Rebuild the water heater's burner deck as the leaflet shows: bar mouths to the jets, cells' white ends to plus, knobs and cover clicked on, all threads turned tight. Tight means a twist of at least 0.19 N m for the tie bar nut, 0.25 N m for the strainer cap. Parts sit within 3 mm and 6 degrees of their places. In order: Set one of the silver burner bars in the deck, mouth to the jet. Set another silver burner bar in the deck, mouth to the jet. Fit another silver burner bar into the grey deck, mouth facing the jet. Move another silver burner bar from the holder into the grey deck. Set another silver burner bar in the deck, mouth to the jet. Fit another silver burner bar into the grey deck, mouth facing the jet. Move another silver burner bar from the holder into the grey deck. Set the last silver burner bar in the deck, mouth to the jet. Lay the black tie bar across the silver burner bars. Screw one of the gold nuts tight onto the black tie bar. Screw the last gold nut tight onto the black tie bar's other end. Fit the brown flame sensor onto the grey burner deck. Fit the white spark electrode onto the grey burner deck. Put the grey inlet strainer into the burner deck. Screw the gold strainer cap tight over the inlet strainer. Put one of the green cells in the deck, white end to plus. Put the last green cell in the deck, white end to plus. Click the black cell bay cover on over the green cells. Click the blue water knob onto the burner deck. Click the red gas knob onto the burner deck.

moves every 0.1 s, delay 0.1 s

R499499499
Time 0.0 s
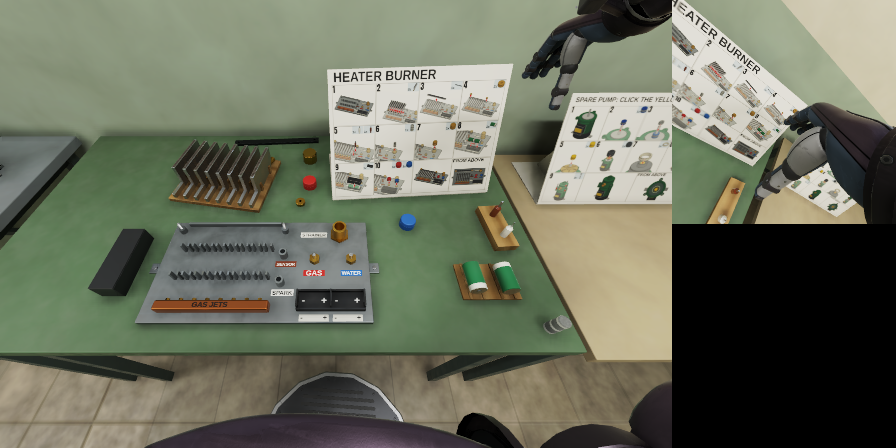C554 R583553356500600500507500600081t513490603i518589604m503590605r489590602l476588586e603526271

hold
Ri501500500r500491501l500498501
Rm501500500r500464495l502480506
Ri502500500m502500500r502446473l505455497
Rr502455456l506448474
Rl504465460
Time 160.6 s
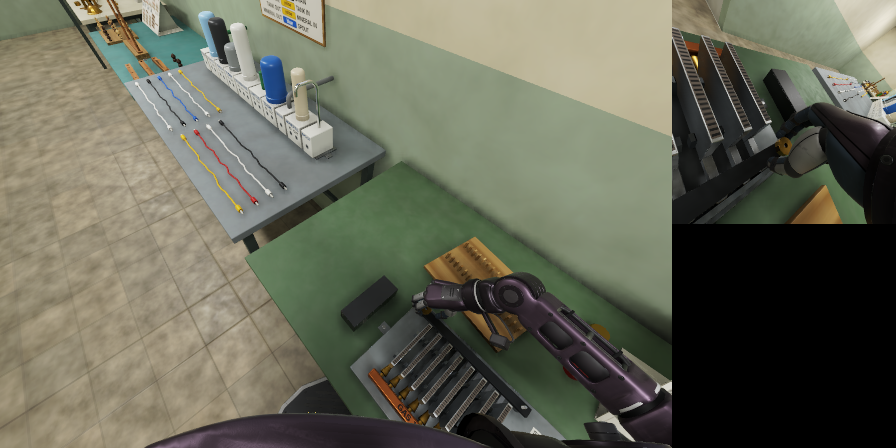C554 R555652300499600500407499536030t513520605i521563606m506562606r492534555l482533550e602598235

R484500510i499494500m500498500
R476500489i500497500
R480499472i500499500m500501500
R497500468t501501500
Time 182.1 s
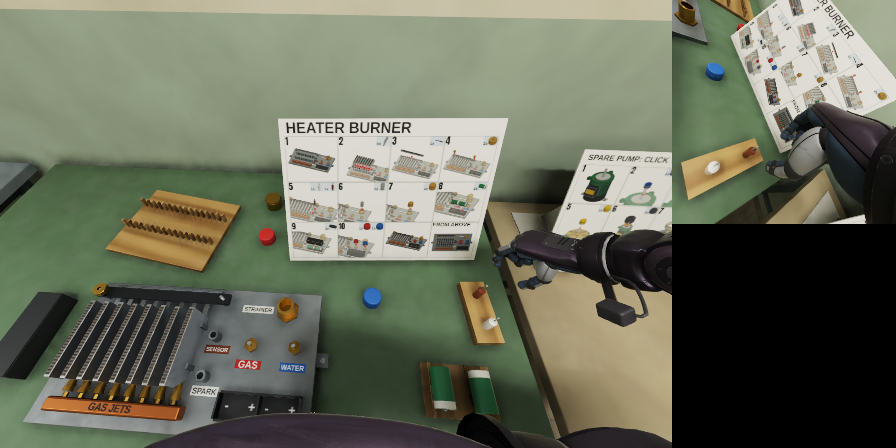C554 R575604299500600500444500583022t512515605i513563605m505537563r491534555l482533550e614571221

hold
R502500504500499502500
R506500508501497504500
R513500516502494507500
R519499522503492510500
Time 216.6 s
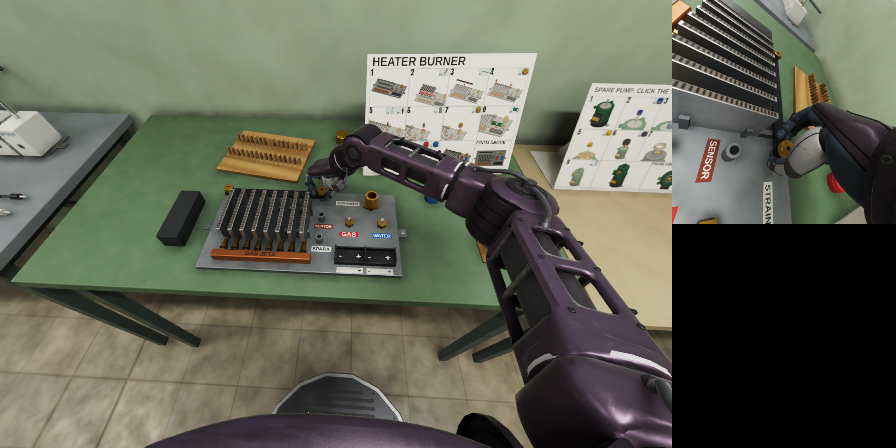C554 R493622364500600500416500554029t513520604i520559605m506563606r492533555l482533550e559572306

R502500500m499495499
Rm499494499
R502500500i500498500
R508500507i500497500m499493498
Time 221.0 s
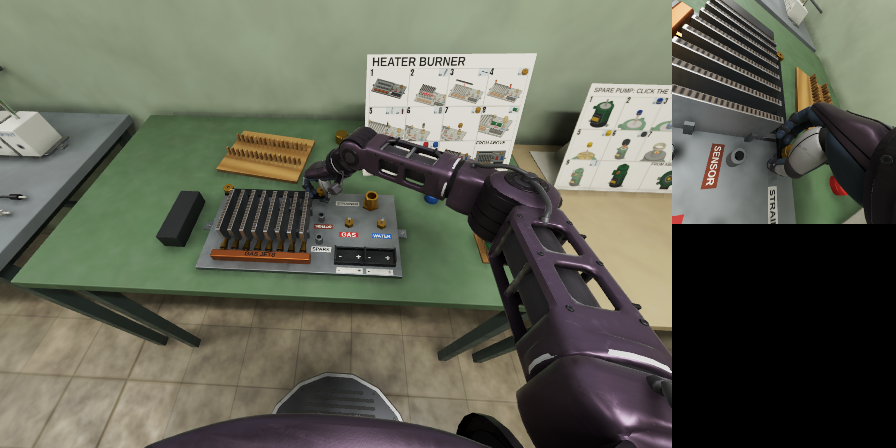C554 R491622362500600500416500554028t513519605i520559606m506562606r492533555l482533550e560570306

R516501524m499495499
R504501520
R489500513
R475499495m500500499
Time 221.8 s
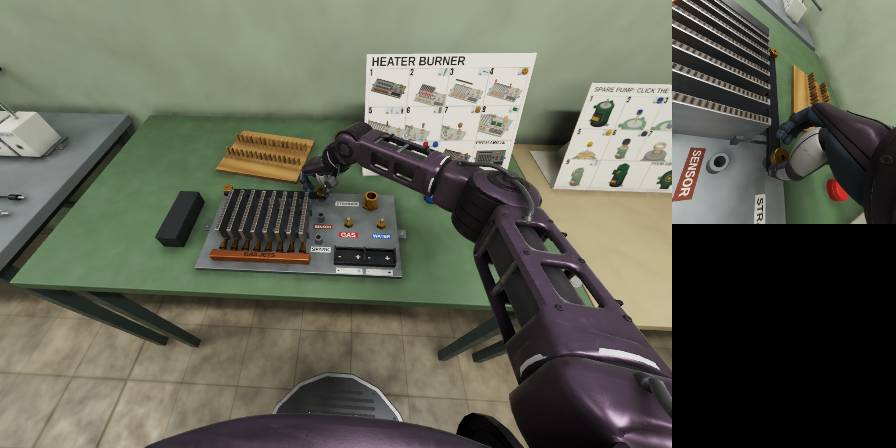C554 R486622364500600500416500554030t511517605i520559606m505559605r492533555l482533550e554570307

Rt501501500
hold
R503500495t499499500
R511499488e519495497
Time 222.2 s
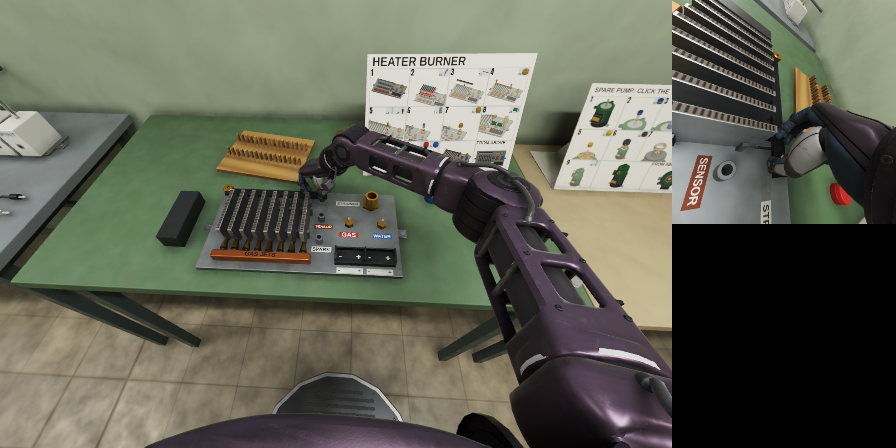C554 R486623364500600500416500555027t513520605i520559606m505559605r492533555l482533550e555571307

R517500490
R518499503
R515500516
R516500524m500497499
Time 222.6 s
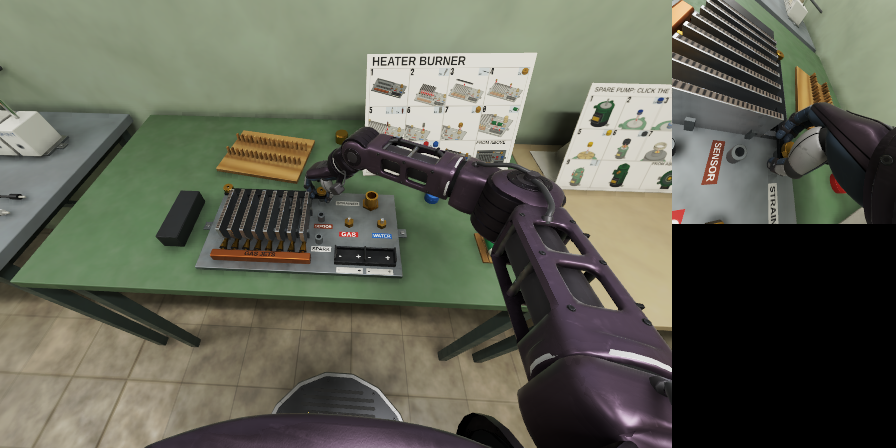C554 R492622363500600500416500554030t513519604i520559606m506564606r492533555l482533550e560569307

R511500522m499493499
R497500518
R481500505i499495499m500499500
R472500485i500499500
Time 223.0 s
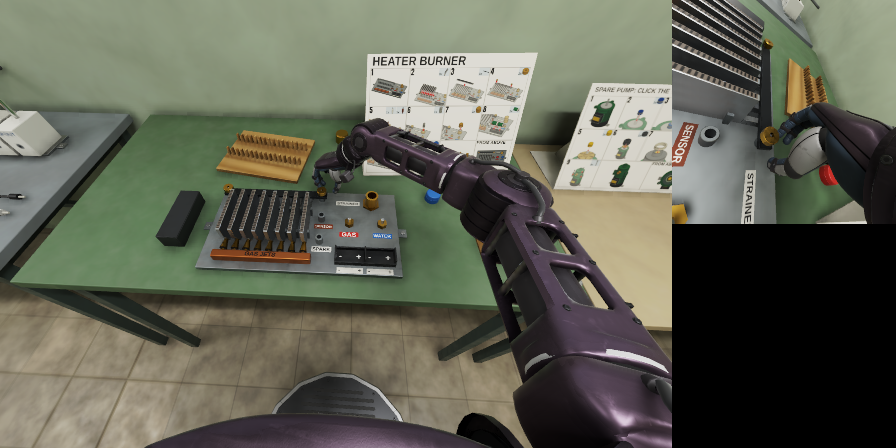C554 R493622370500600499416500554027t513519604i520559606m505558605r492533555l482533550e553570307

R480499472m500501500
R497499468
R510499481t506507500
R516500502t502502500e511497498
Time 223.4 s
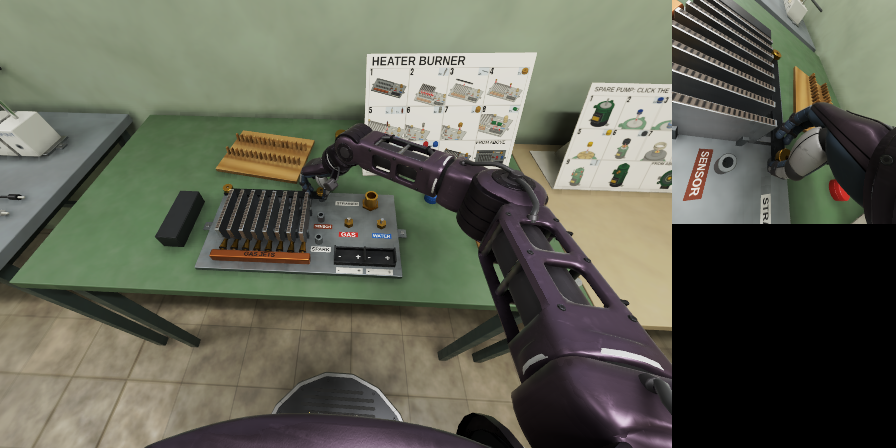C554 R489622362500600500416500555028t512518604i520559606m505559605r492533555l482533550e559570306

R516500517
R517500524
R511501522m499494499
R497500518m500496499
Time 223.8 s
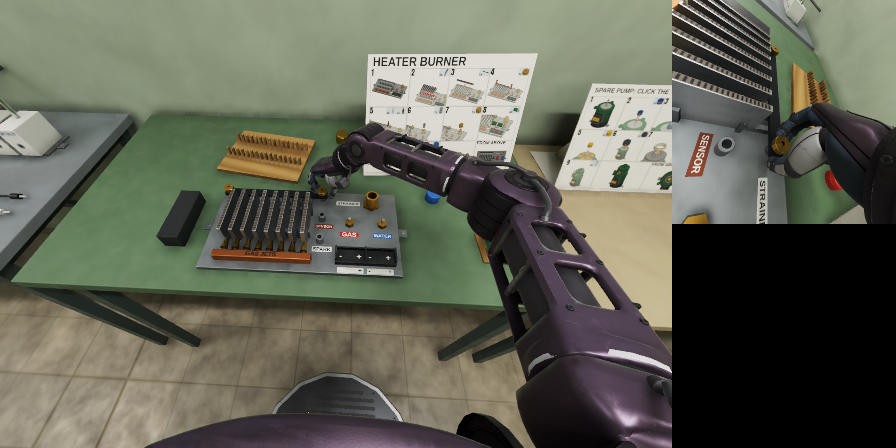C554 R495623367500600500416500554030t513520604i521564606m505560606r492533555l482533550e558570307

R481500505i498495499m500499500
R473499485i499499499
R480499471m500501500
R497499468
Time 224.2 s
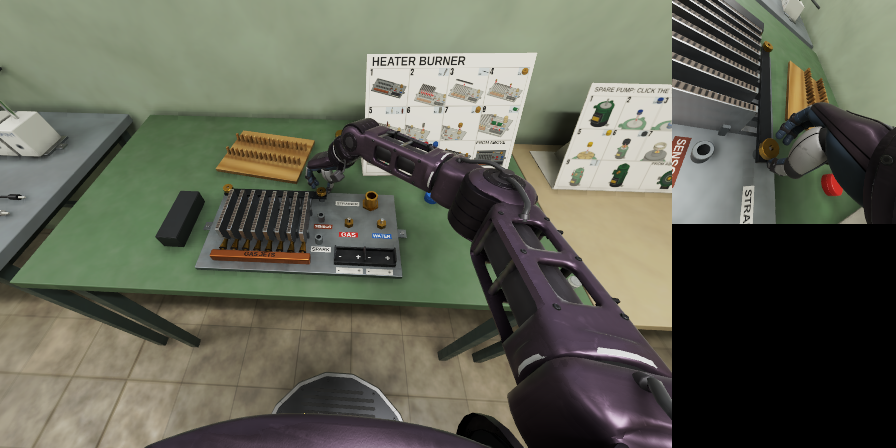C554 R489623367500600500416500555031t508515604i519558605m505559605r492533555l482533550e555570307

R510499481t505507500
R516500502t501502500e511497498
R516500517
R517500524
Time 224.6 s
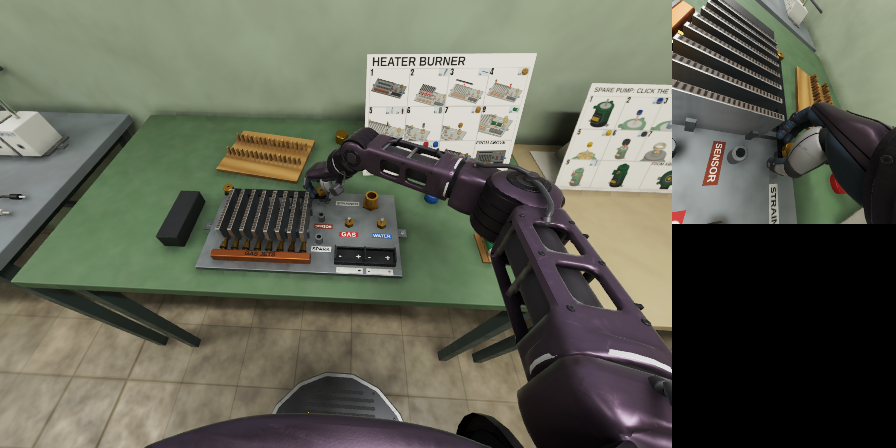C554 R492623363500600500416500554029t513520605i519559605m506563606r492533555l482533550e559569307

R511500522m499494499
R496500518i500496500
R481500505i500496500m500499500
R472500485i500499500
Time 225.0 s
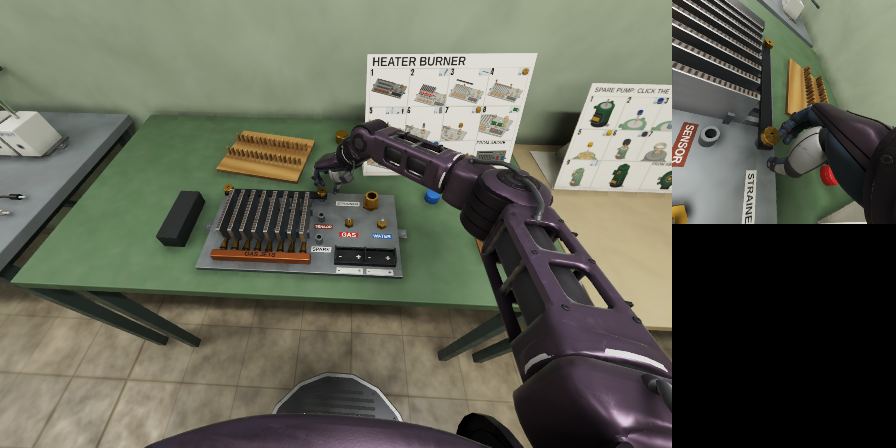C554 R493623370500600500416500554027t513520605i520559605m505559605r492533555l482533550e552570308

R481500471
R496499468
R510498481t505507499e523497496
R516499502t501502500e512497498
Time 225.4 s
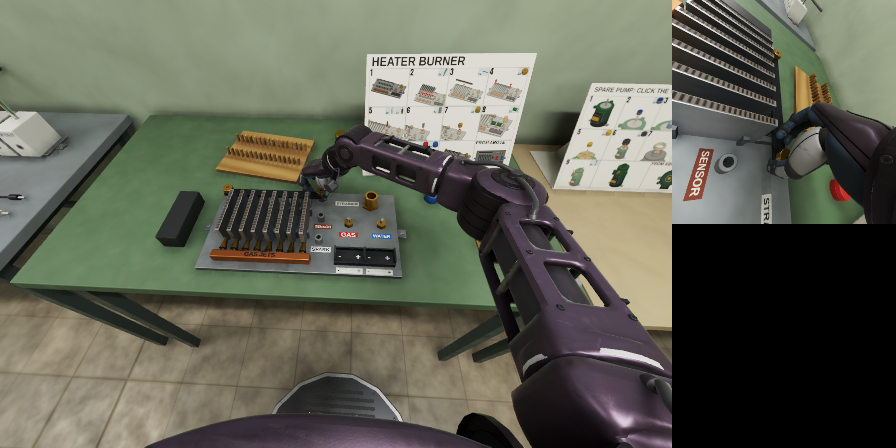C554 R489623362500600500416500555028t512519605i520559605m505559605r492533555l482533550e559569307

R516500517
R517501524
R511501522m499494498
R496500517
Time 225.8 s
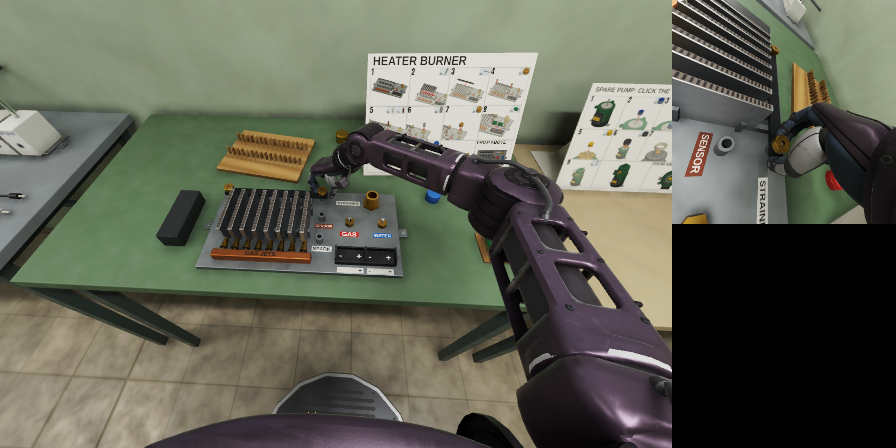C554 R495623367500600500416500554030t513520605i521564606m505560606r492533555l482533550e558569307

R481499505i500496500
R472499485i500499500m500501500
R481499477
R499499485
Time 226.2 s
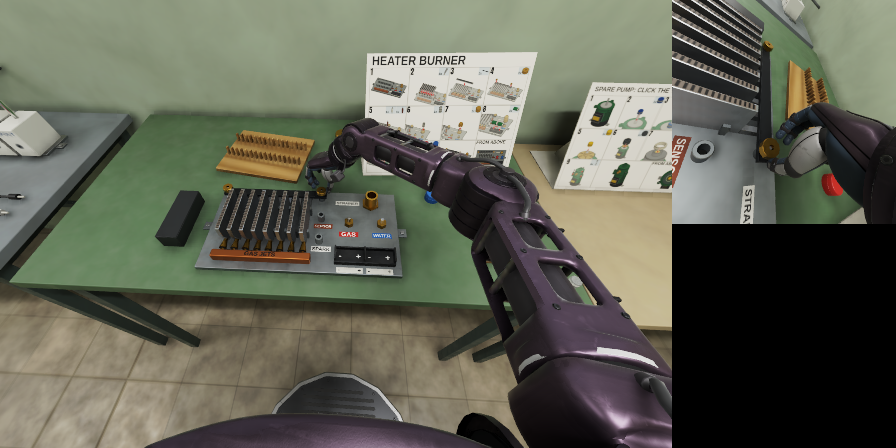C554 R489623367500600500416500555031t505515604i520558605m505559605r492533555l482533550e554569307

R509499497t509507500
R510500503
Rt501501499
hold
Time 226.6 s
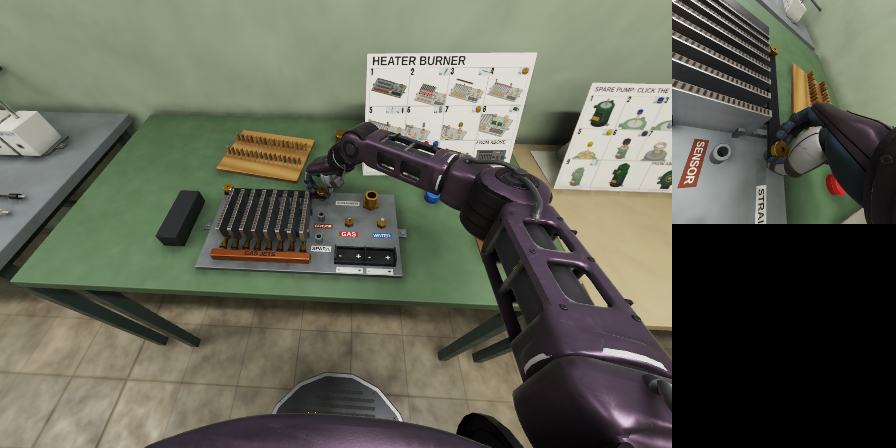C554 R491623366500600500416500555026t514520605i520559605m505559605r492533555l482533550e557569307

R499499499t499499500
Rt499503500i500496500m500496500
R499498499
R499497499t499504500i500496500
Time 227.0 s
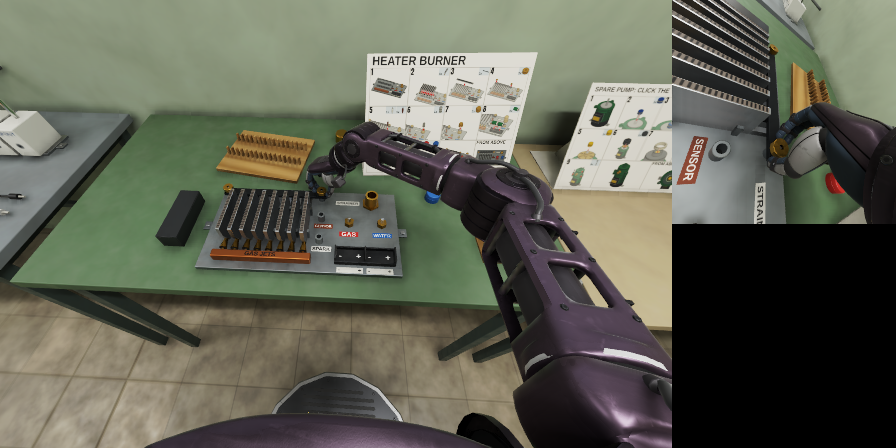C554 R491623366500600500416500555022t513522604i520556605m505557605r492533555l482533550e557569307

Rt500504500i500495500m500496500
Rt500501500i499500500m500501500
Rt501508498i499496499m500497499r500500499
R499499499500501500500t502518494i499492497m500492497r500500498l501501498e500495501
R499499499500507500500t503526489i498486495m500487494r500500497
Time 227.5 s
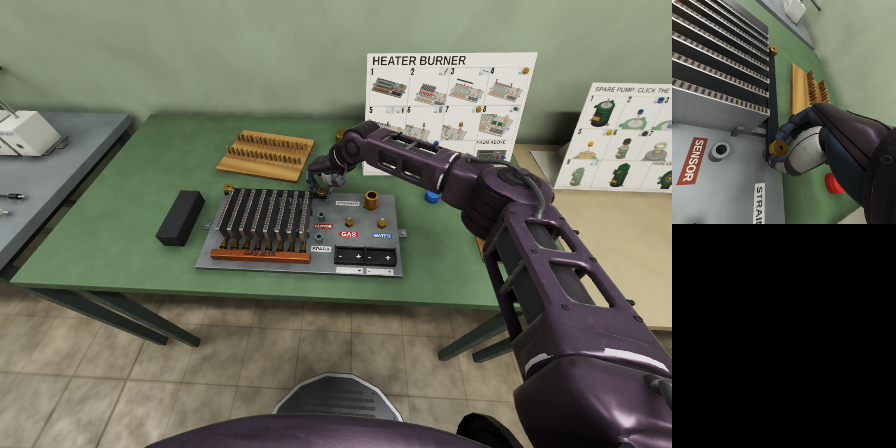C554 R491622366500600500416500555019t513524604i520555605m505556605r492533555l482533550e557568307

R499499500500514500500
R499499499500519500500t502526489i498486495m499486494r500500498l500500498
R499499500500521499500t503526489r500500498
R499499500500521500500t504523491i498488496m499488495r500500498l500500498
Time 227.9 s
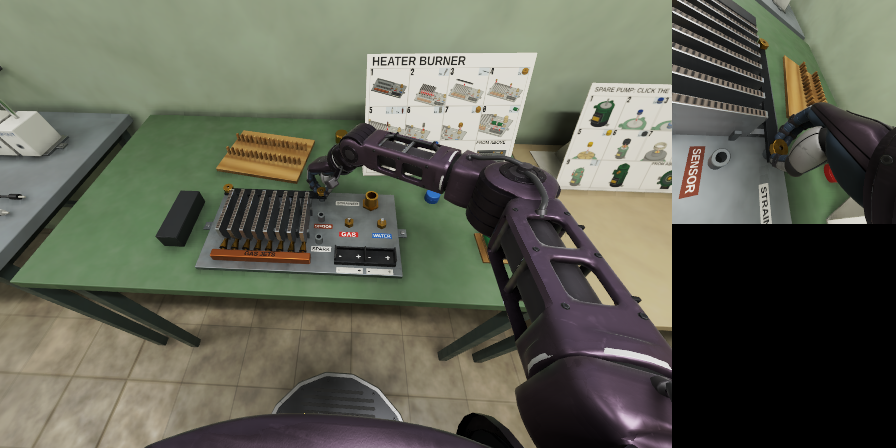C554 R491622366500600500427500569016t511525604i520553605m505555604r492533552l482534547e558566307

R499499500501522500500t505521492i498489496m500490496r500500498l500500498
R499499500501522500500t506524491i497488496m500489496r500500498
R499499500500522500500t506521492i497490497m500491497r500500498l500501498
R499499500500521500500t507524490i497488496m500489495r500501498
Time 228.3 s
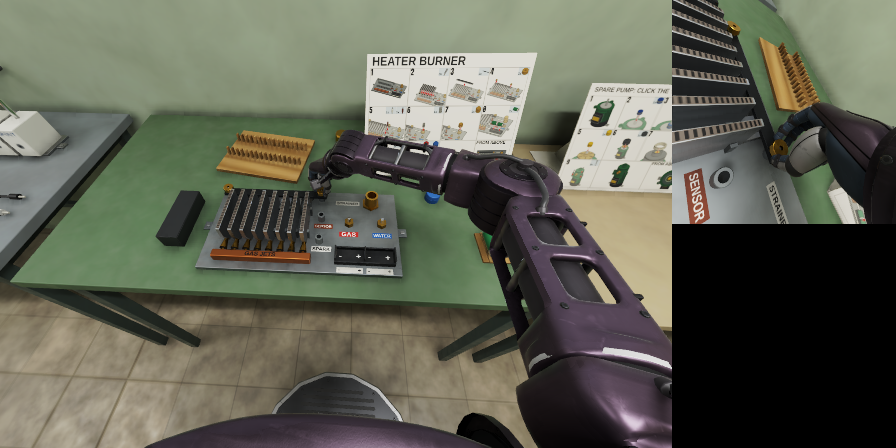C554 R491622366500600500450500586016t510525604i521553605m505554605r492533550l482534545e557566308

R499499500500521500500t507527488i497487495m500488494l500501498
R500499500500521500500t508529487i497486494m500487494e491499502
R500499500500522500500r499501499l500501499
R500499500500522499500i497486495
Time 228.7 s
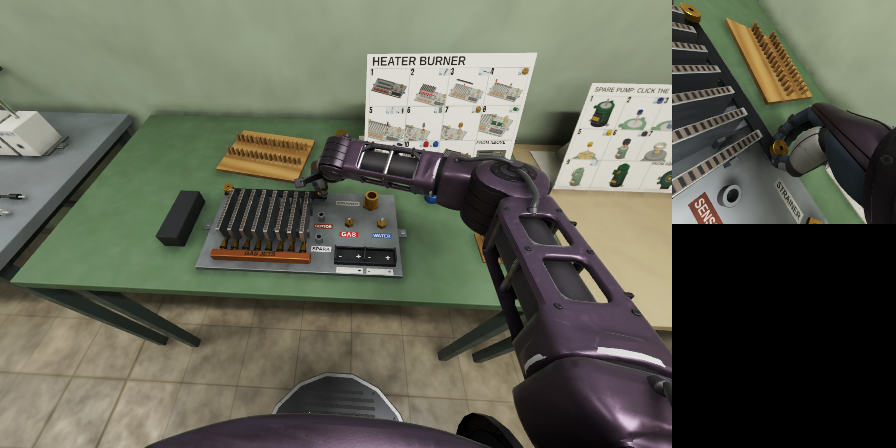C554 R491622366499600500475500597015t509525604i521552605m505554605r492534548l482535543e554566308

R500499499500522499500t510529487
R498499499500517500500
R498499499500512500500
R498499499500508500500t512529487r500501499
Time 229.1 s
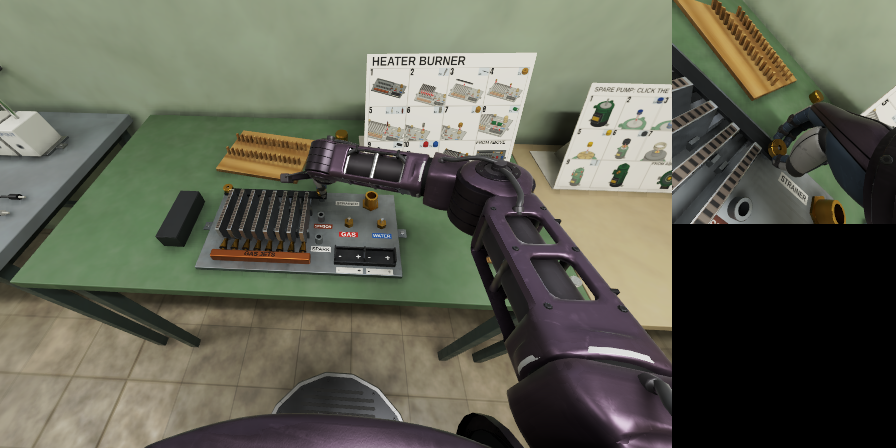C554 R491622366500600500500500600015t508525604i521552605m506553604r491535547l482535543e550567309

R498499499500507500500
R498499499500507500500t514529486i496486494
R498499499499507500500
R498499499499507499500e491495502
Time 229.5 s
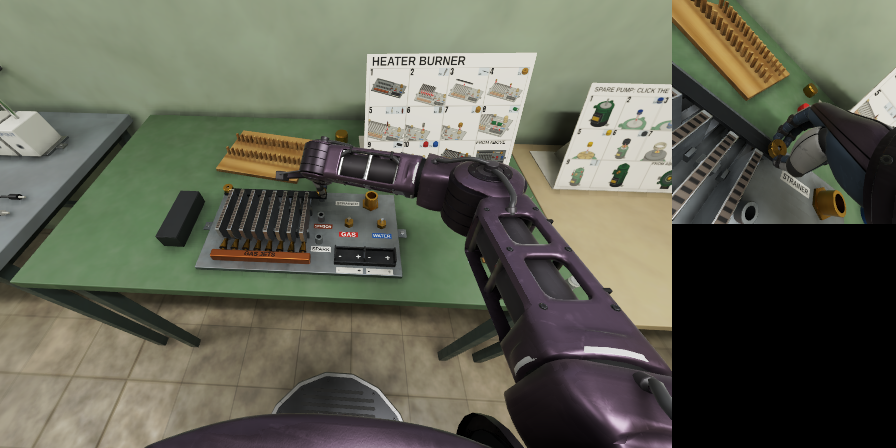C554 R491622366500600501509499600015t508525603i521552605m506553604r491536547l482536543e548568309

R498499499500507499500t515529486
R498499499500508500500
R498499499500508500500t516530486e493496501
R498499499499508500500
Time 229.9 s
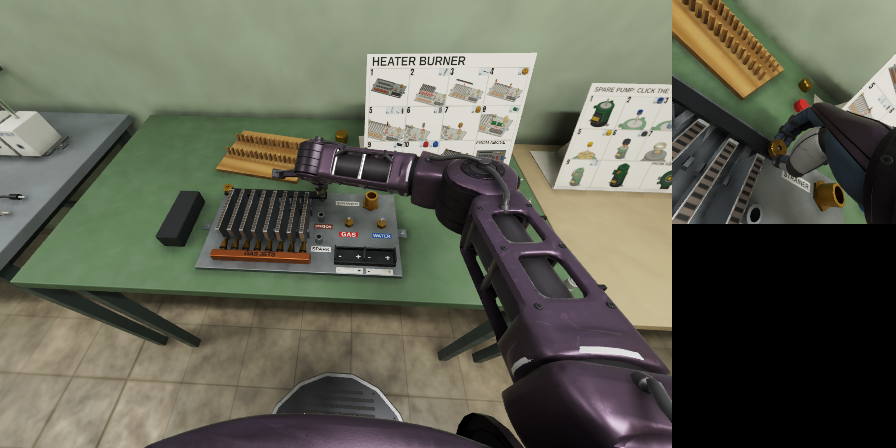C554 R491622366500600501518499598015t508525604i520553605m506553604r491536547l482536543e545566309

R498499499500507500500e492494502
R497499499500507500500t517530486
R497499499500507500500
R497499499499508500500e490494501
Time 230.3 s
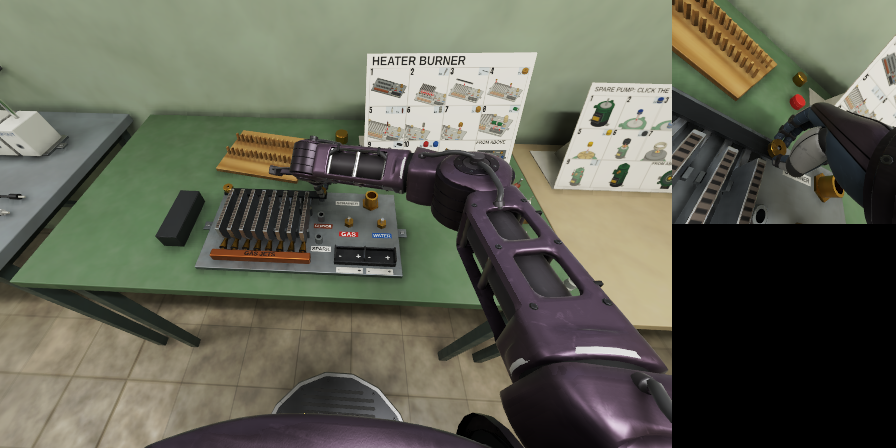C554 R491622366500600501527499596015t509525604i520553605m506552604r491536547l482536543e543565310

R497499499499508500500
R499500499500500500500
hold
hold
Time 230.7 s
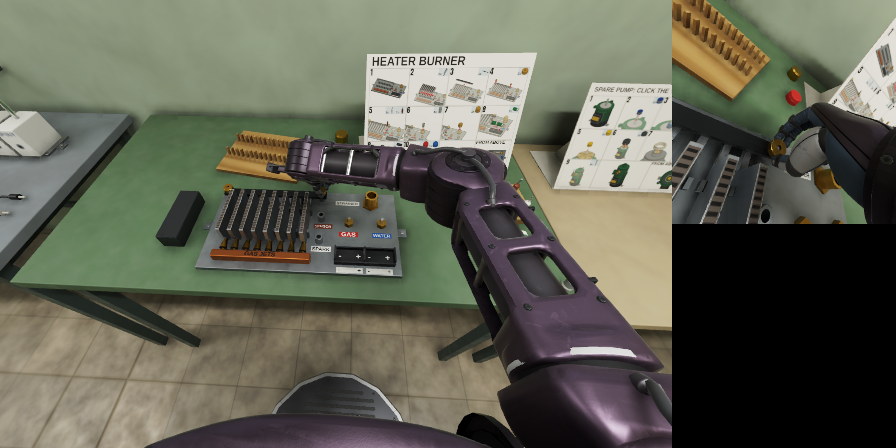C554 R492622366500600501531499595015t510525604i520553605m506552604r491536547l482536543e543563310

hold
hold
Rt515530485i497483494m499490496
R496500500500504500500
R496500500500507500500
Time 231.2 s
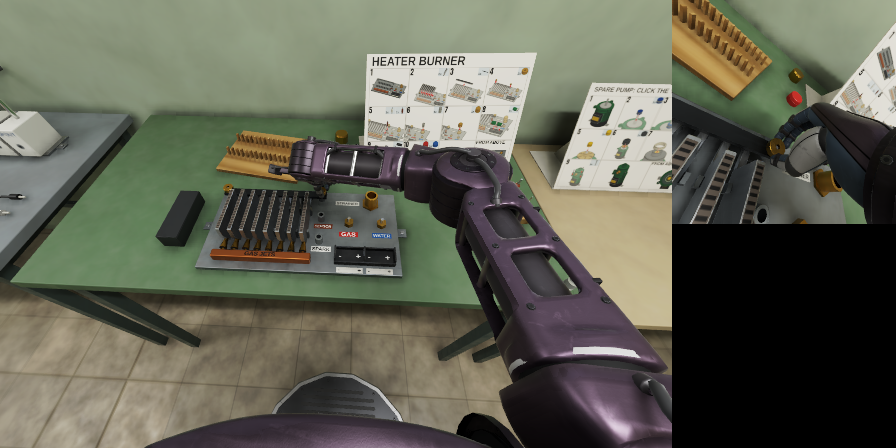C554 R492622366500600501531499595015t511525604i519554605m505551604r491536547l482536543e542564310

R496500499499509500500e490498500
R497500500499510500500e490495500
R495499501500509500500i499482493m499496498
R494499502500509500500m499500500e488496500
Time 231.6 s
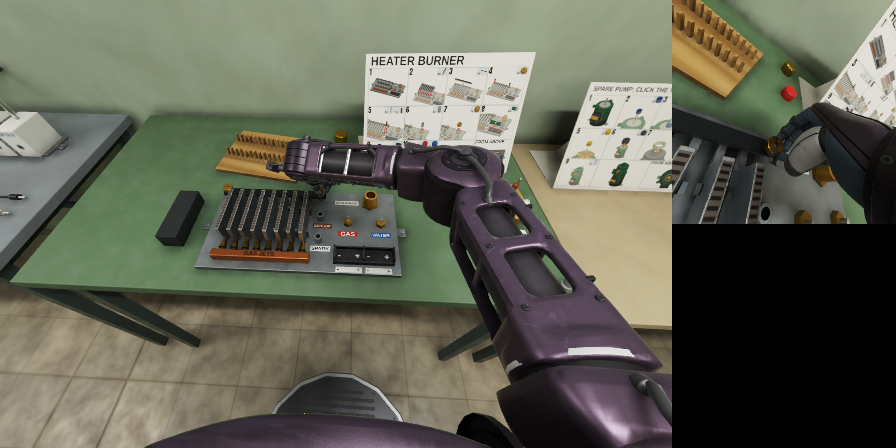C554 R492622366501600501543499590011t513526604i518553605m505545602r491536547l482536543e539562311

R494499502500509500500e487494500
R494499502500509501500e485491501
R494499502500506501500i498482492m500501500
hold
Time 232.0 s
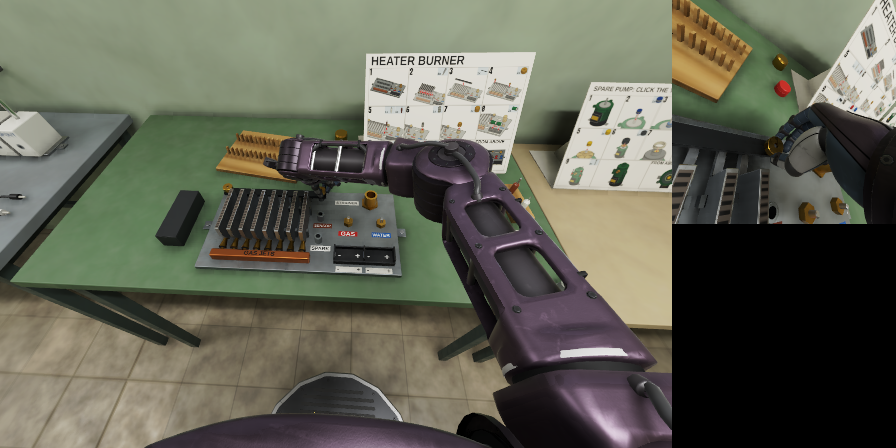C554 R492622366500600501552499585011t512526603i520553605m504546602r491536547l482536543e535560311

hold
Rt514528486m501495497
hold
R498501501500500500500
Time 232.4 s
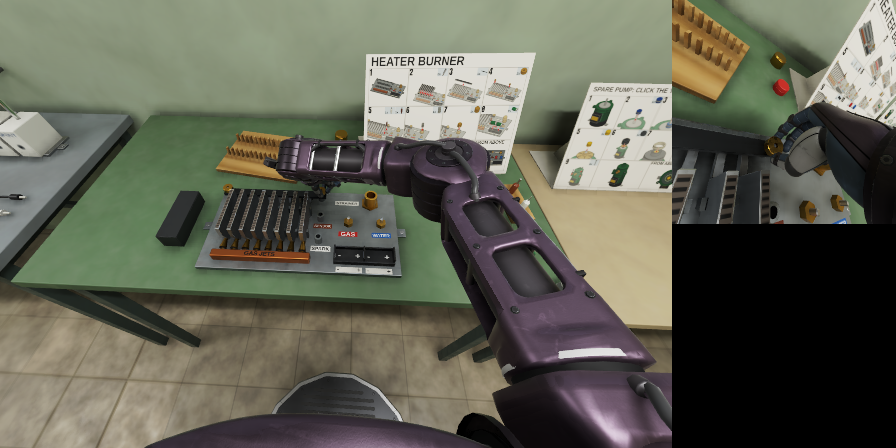C554 R492622366501600501553499585010t512526603i521553605m505545601r491536547l482536543e535560311

Rt515529486m500498499
hold
Rm500501501
Rt512526488i496483493
Rt506512496i498492497
Rt500499500i500501500m500500499
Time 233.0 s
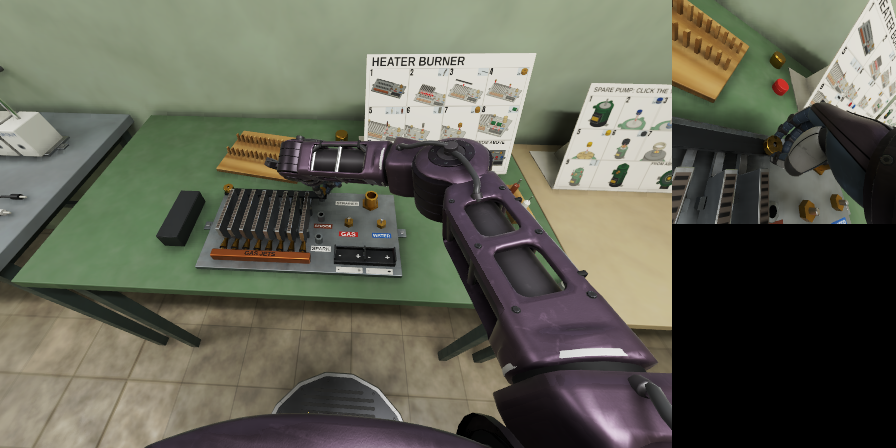C554 R493623366501600501553499585010t513526603i521553605m505543601r491536547l482536543e536560311

Rt500497500i500502500m500502500
R497500501t501496500i501504500m500505500
Rt502494500i500507500m501512503r500499502l500499501
Rt503495500i499505500m501516504r500498505l500498504
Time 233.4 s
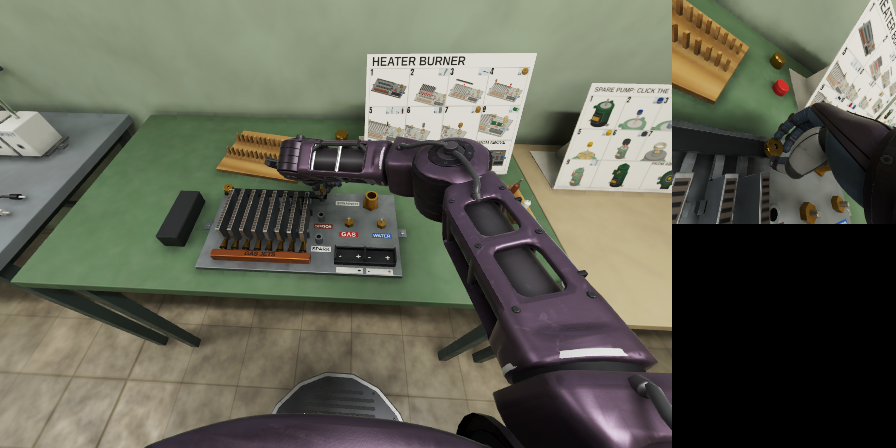C554 R493622366500600501553499585020t511521604i522557605m505548601r491536547l482535543e536560310

Rt503496500m500513504r500499504l500499503
Rt501499500i499500500m500506502r500498504l501499505
Rt500500501m500501501r500500504l500500503
Rt499501501
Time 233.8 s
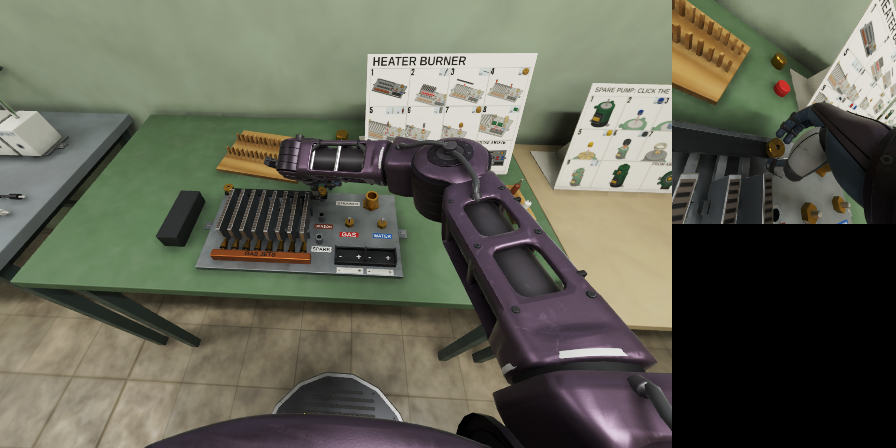C554 R493623366500600501553499585030t514517604i521560605m505560605r492533553l482534548e536560310

R498499499500497500500r500501503l500500501
R496499500500493500500e501496501
R496498501500485500500r500500501e508488501
R497499500500476500500l500500501e515487502
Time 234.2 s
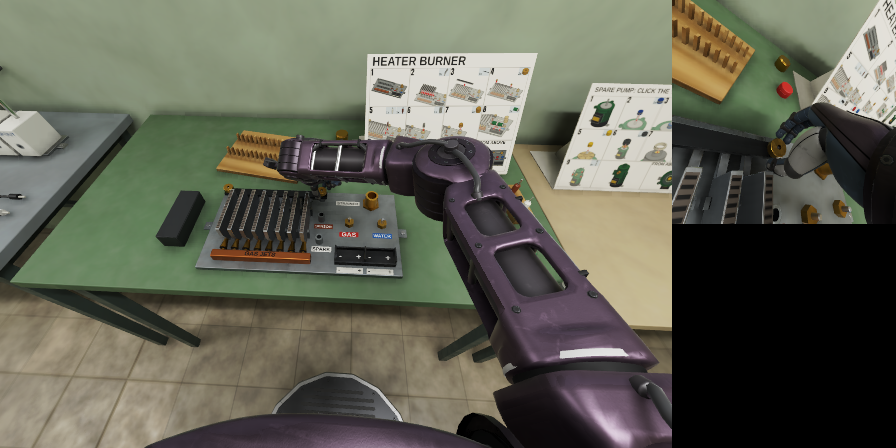C554 R492623366500600501545499589029t513518605i520560605m506559605r492534555l482534549e537559310

R499499500500468500500
R500499499499462500500
R500499499499459500500l501499500
R499499499500458501500l501499500
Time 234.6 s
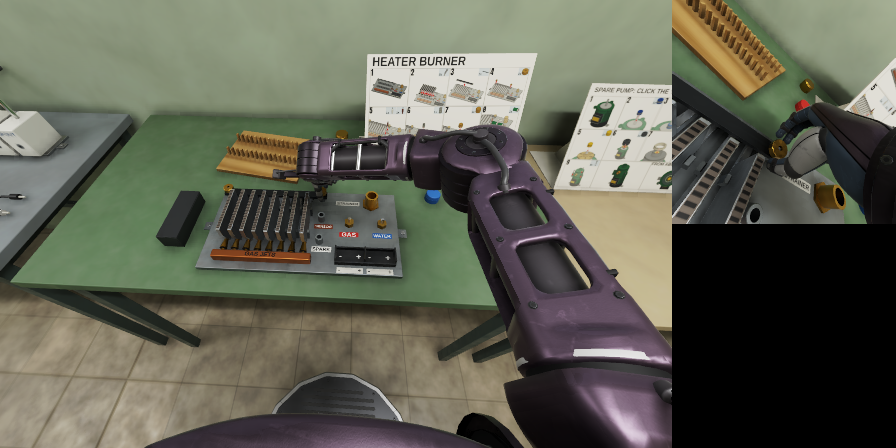C554 R491623366501600500500500600029t513518605i520560605m506559605r492534555l482533550e547556310

R499499499500460501500
R499499499500464501500
R499499500500473500500
R499500500500482500500
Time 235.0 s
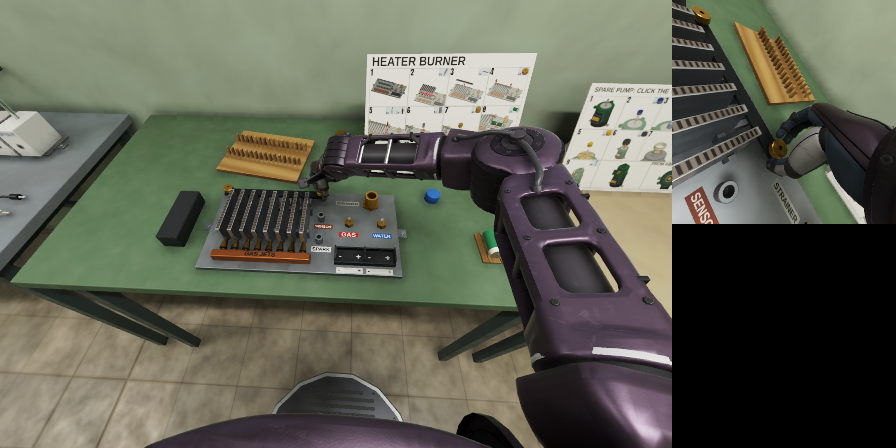C554 R491622366500600500455500589029t513518605i520560605m506559605r492534555l482533550e554556309

R499500500500490500500
hold
hold
hold
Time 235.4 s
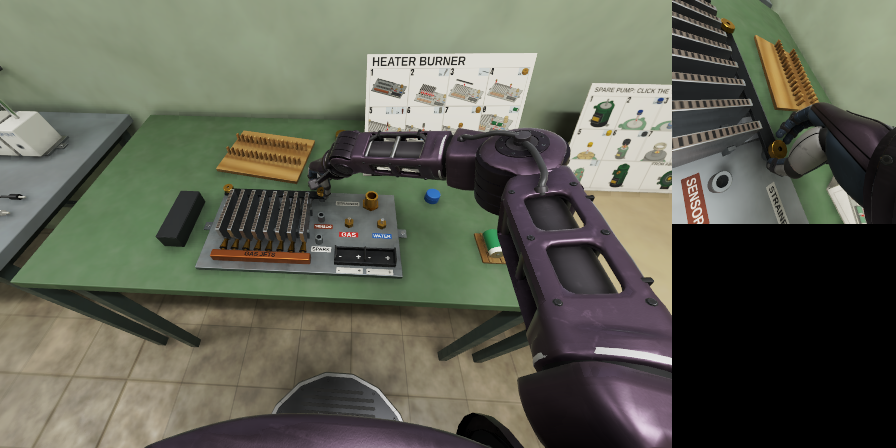C554 R491622366500600500447500585029t513518605i520560605m506559605r492534555l482533550e555556309

R500499498t500506500i499496501m500496501
hold
R500499498t500506500i500495500m500495500
Rt500500499i500493500m500494500
Ri500493499m500494499
